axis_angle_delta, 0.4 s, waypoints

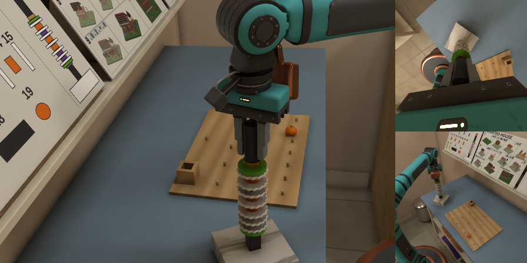R 517 297 1091, 0 0 -100, 95 -30 0, 26. Camera 423 1002 1564, 22 -83 -52, -97 -22 -7

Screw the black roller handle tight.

position: 0.0 0.0 0.0; rotation: 0.00 0.00 -1.00 24.4; gripper: 0.0
